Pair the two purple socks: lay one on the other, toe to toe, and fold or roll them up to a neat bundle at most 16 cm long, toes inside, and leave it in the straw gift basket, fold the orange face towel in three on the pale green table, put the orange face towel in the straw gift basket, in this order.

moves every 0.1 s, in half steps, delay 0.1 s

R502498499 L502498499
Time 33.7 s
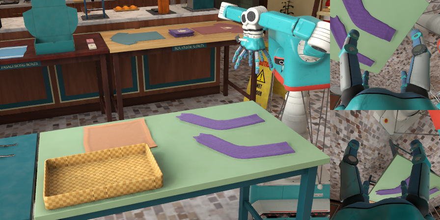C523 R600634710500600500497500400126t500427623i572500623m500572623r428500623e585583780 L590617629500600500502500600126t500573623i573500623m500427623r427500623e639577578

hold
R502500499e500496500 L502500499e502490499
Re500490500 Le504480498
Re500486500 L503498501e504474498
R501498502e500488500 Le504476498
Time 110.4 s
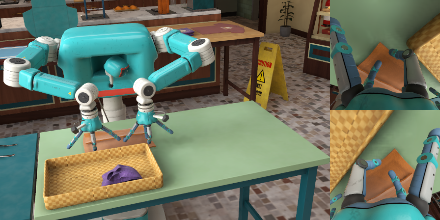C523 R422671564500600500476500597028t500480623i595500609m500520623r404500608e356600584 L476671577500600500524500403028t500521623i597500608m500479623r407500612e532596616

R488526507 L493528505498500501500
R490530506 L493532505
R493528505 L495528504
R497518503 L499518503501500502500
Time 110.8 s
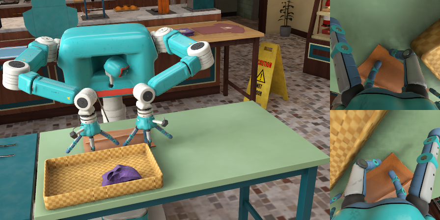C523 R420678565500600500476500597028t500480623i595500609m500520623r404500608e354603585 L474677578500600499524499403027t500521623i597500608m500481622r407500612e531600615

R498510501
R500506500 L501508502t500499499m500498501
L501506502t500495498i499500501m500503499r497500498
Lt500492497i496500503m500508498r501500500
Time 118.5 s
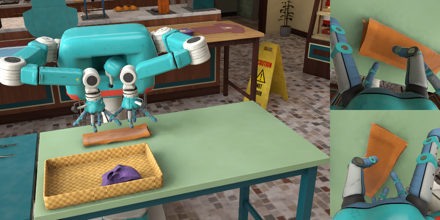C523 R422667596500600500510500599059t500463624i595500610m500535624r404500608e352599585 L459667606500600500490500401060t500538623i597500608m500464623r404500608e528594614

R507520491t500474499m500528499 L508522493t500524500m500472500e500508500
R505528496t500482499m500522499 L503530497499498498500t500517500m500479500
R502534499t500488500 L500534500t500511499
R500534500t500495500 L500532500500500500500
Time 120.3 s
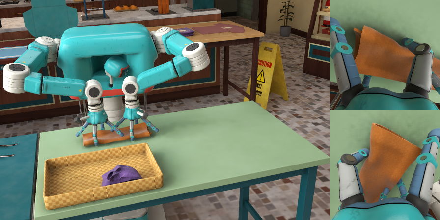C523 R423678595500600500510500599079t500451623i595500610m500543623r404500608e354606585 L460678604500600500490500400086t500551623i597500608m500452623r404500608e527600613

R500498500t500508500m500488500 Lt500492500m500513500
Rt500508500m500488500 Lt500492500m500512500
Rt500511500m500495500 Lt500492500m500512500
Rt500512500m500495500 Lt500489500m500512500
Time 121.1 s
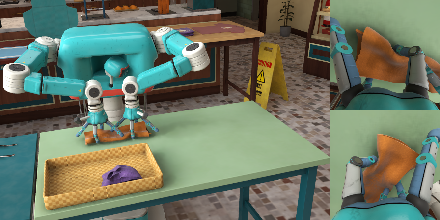C523 R423678594500600500510500599027t500476621i593500611m500516619r405500609e354606585 L460678604500600500490500400050t500533623i597500608m500470623r404500608e527600613

Rt500512495i494500504m500481491r505500504 Lt500480492i496500503m500530486r505500504
R500496500500500500500t500503500i494500504m500495500r505500504 Lt500473488i495500504m500536479
R498496501t500499502i494500504m500499502r505500504 Lt500482492i495500504m500523487r505500504
R498498501t500500502i494500504m500501503r506500504 Lt500493499i495500504m500507500r505500504
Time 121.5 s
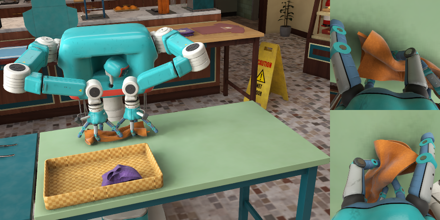C523 R423678594500600500509500600016t500479620i586500616m500508617r410500614e354605585 L460678604500600500490500400010t500516617i592500612m500493613r408500612e527600613

Ri494500503m500500503r506500504 Lt500499501i495500504m500501503r505500504
Ri497500502m500500503r506500504 Lt500499501i494500504m500499504r505500504
Rt500502500i499500500m500500502 Lt500497500i494500504r506500504
Rt500501500i504500498m500500501r501500500 Lt500494499i494500504m500503501r504500503
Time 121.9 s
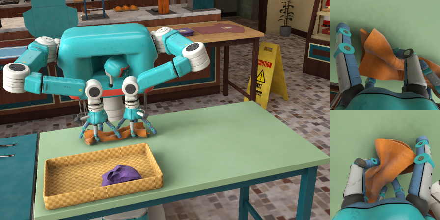C523 R423678594500600500510500600019t500478622i581500619m500511621r415500617e354605585 L460678604500600500490500400014t500519621i585500617m500491618r413500616e527600613

Ri506500496m500501500r498500498 Lt500486495m500515493r501500501
Ri507500495m500501500r496500497 Lt500489496i496500502m500513494r502500501
Rt500500501i506500496r495500497 Lt500493498i498500501m500508497r501500500
Ri505500496m500500501r495500497 Lt500496499i498500501m500504499r501500501
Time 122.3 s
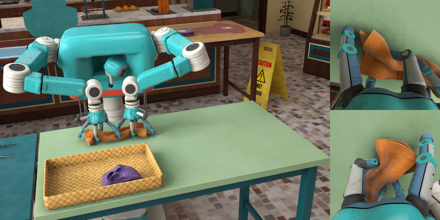C523 R423678594500600500510500600022t500478623i588500615m500513622r412500614e354605585 L460678604500600500490500400011t500516621i580500620m500492620r415500617e527600613

Ri504500497r496500497 Lt500498500i498500501m500502500r503500502
Ri503500497r497500498 Lt500499499i499500500m500501500r503500501
Ri503500498r498500498 Lt500499500i503500498m500500501r498500499
R502486499 L499488498t500499500i507500496m500500501r497500498
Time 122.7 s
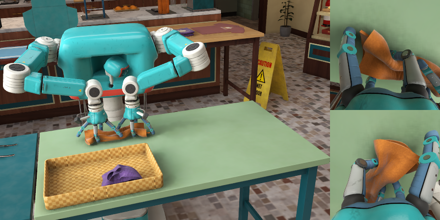C523 R423678594500600500510500600022t500478623i592500611m500513623r406500611e354606585 L460678604501600500490500400014t500517622i579500620m500489621r416500618e527600613

R502462495i502500499r499500499 L500464494t500500501i508500495m500500501r496500497
R500436485r497500497 L502438484i508500495r494500495
R499418470 L500418470i507500496
R498422449i501500499 L498420449i505500496r492500494
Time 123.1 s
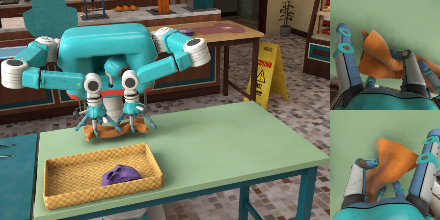C523 R423666591500600500510500600022t500478623i595500610m500513623r408500613e353598585 L460666600500600500490500400017t500518623i589500614m500487623r413500616e528593614

R496442426497500499500 L494440427497498499500i503500497r493500494
R491466409495500498500 L490464411496498500500i503500497
R490484402495498498500 L486484404493500499500i505500496
R489496401495498498500e500500500 L488496401493500499500m500501499r496500497
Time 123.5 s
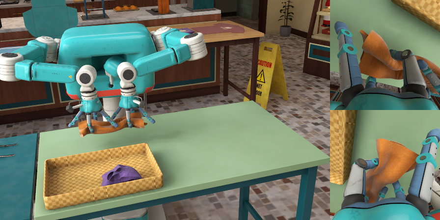C523 R421657572501600497509503600022t500478623i594500611m500513623r409500613e350594585 L458657582501600497491497400017t500518623i590500614m500488623r409500613e522589612

R489500401493500499500e506500500 L489500401495500498500
R488498401493500499500e516502498 L488500401495500498500
R488498401 L487498399493498499500
R489500405495500498500 L488498403493498499500i501500499r498500498
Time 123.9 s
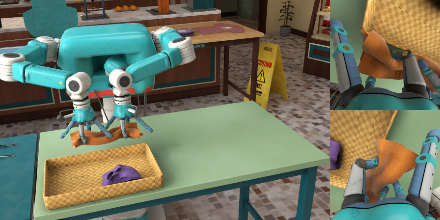C523 R418658549502600494509506599022t500478623i594500611m500513623r409500613e354595585 L455658559502600494491494401018t500518623i594500610m500487623r406500611e509593608

R490500413493500499500 L490498411493500499500
R491498421 L490498422493500499500
R493496436496500500500 L491498437
R494496453496498500500 L495496452
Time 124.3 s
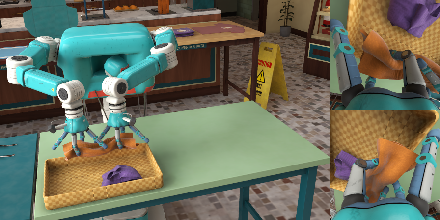C523 R416658532503600492509508599022t500478623i594500611m500513623r409500613e361598584 L453658542502600491491492401017t500518623i594500611m500487623r407500611e490598608

R496496476 L498496475497498499500
R500496494
L502496499497500499500
hold
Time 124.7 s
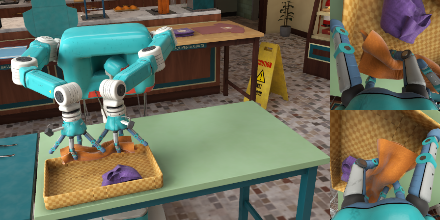C523 R416658528503600490508509599022t500478623i594500611m500513623r409500613e364598584 L453658538503599490491491401017t500518623i594500611m500487623r407500612e482599609

hold
hold
hold
hold
R498512501497502499500 L501512502
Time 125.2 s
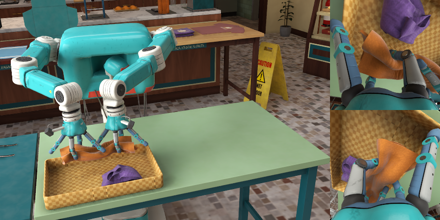C523 R416658528503599490508510599022t500478623i594500611m500513623r409500613e364598584 L453658538503599490491490401017t500518623i594500611m500487623r407500612e482599609

R500528500 L501528502498500501500
R501538502 L501540502
R501544502 L503544501
R500546500 L499546503
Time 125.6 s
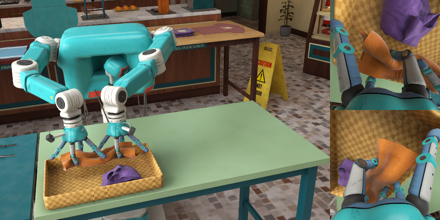C523 R416667528503599489509511599022t500478623i594500611m500513623r409500613e364603585 L453667538502599489491490401017t500518623i594500611m500487623r407500612e481604609

R499546503 L499544503
R501532502 L501532502
R499520503e506506500 L501518502
R501508502 L501506502e493508503
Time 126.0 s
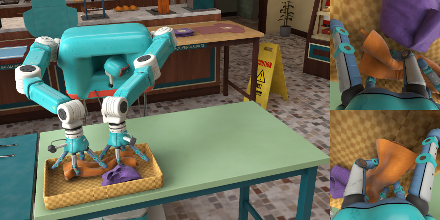C523 R416675528503599489509510599022t500478623i594500611m500513623r409500613e365607585 L453675538503599489492490401017t500518623i594500611m500487623r407500612e475610611

Lm500501500e506502498
hold
hold
hold
hold
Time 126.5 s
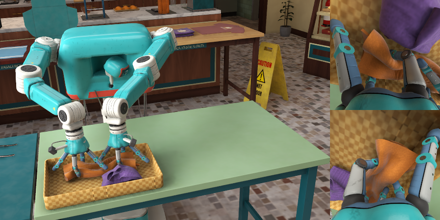C523 R416675528503599489509511599022t500478623i594500611m500513623r409500613e366607585 L453675538503599489492490401018t500518623i594500611m500487623r407500612e476610611

R498496501t500499500m500501500 Lt500501500i502500498m500499500r497500497
R498494501t500493500i502500498m500512501r496500496 L499494503t500509500i503500497m500489501
Rt500485500m500522501r495500496 Lt500518500m500478500r498500498
R501494502t500485500i503500497m500524500 L501494502t500519500m500476500
L501494502i502500498r498500498
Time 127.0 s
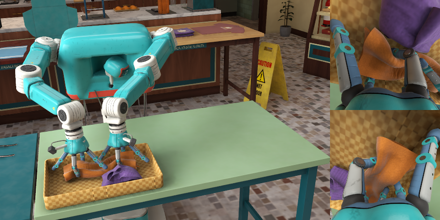C523 R416675528503599489509511599046t500467624i594500611m500527624r407500611e365607585 L453675538503599489491490401044t500531624i594500611m500474624r408500612e477610611

R499494503 L499494503r498500498
R499494503 L499494503r498500498
R501490502 L499490503i502500498
R501470502 L501470502
